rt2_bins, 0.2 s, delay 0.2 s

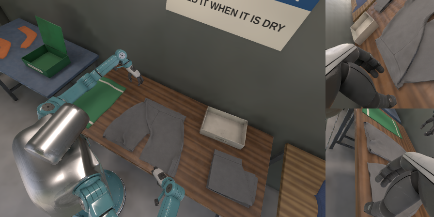R 354 -313 142, 1 5 -100, 20 98 5, 45, tips 15 17 124, 21 77 126, 4 77 125. L 630 310 203, 0 0 -100, -48 88 0, 50, tips 15 -14 124, 21 -79 126, 4 -79 125. Base. Camera 150 -457 1166, 42 40 -81, 77 -63 10

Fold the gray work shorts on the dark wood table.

0 128 128 128 128 128 128 135 128 128 128 128 128 128 128 128 128 128 128 128 128 128 128 123 128 128 128 128 128 128 128 128 128 128 128 128
